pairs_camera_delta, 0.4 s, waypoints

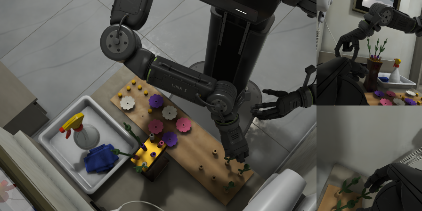R 222 123 976, 6 38 92, 42 83 -37, 35, tips 12 15 105, 19 64 105, 5 64 106, -8 34 56, -18 33 50. L 318 -18 1055, -79 -10 60, 55 -56 62, 81, tips 13 11 103, 17 -89 104, 3 -90 106, -11 -90 102, -24 -88 86. Base. Camera 1912, -6 -38 -92

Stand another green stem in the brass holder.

R: position x=+2 y=+7 z=+14 rotation rx=-0.2 ry=+0.1 rz=-0.2 grip=+1 thumb thumb_x=+0 thumb_y=+1 thumb_z=+0 index index_x=+0 index_y=-1 index_z=+0 middle middle_x=+0 middle_y=-2 middle_z=+0 ring ring_x=+0 ring_y=+0 ring_z=+0 little little_x=+0 little_y=+0 little_z=+0 | L: position x=-1 y=+0 z=+0 thumb thumb_x=+0 thumb_y=+1 thumb_z=+0 index index_x=+0 index_y=+0 index_z=+0 middle middle_x=+0 middle_y=+0 middle_z=+0 little little_x=+0 little_y=+0 little_z=+0 | base forward=+0 left=+0 turn_left=+0.0
